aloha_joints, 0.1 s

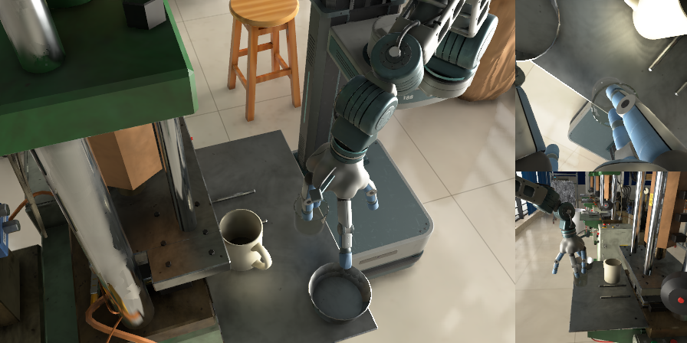R joints -8 63 24 100 9 47 124, 439 -353 69, -1 -17 -99, -100 10 0, 136, tips 0 -126 136, 23 0 167, 0 29 168, -106 0 150. Torso joints 545. Camera 915 -631 830, -61 19 -77, 31 95 0
[-0.132, 1.092, 0.428, 1.752, 0.156, 0.823, 2.156, 0.85, 0.000, -0.126, 0.136, 0.023, 0.000, 0.167, 0.000, 0.029, 0.168, -0.106, 0.000, 0.150, 0.545]

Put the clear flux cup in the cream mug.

[-0.076, 1.015, 0.500, 1.662, 0.191, 0.935, 2.138, 0.85, 0.000, -0.126, 0.136, 0.026, 0.000, 0.167, 0.000, 0.030, 0.169, -0.106, 0.000, 0.150, 0.545]
